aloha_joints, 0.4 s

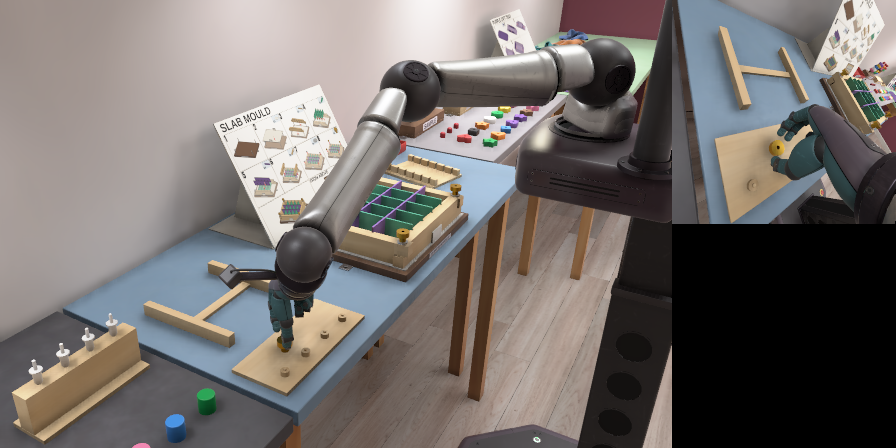R joints -45 92 55 49 88 -90 -39, 403 492 895, 0 0 -100, 70 -71 0, 33, tips 15 23 124, 24 71 125, 6 71 125, -10 40 66, -22 39 59. Torso joints 861. Base. Camera -125 1206 1524, 46 -77 -44, -86 -52 1
[-0.789, 1.606, 0.957, 0.857, 1.530, -1.578, -0.682, 0.35, 0.015, 0.023, 0.124, 0.024, 0.071, 0.125, 0.006, 0.071, 0.125, -0.010, 0.040, 0.066, -0.022, 0.039, 0.059, 0.861, 0.000, 0.000, 0.000]

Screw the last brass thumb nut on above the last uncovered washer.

[-0.795, 1.629, 0.950, 0.842, 1.522, -1.558, -0.676, 0.34, 0.015, 0.023, 0.124, 0.024, 0.071, 0.125, 0.006, 0.071, 0.125, -0.010, 0.040, 0.066, -0.021, 0.039, 0.058, 0.861, 0.000, 0.000, 0.000]
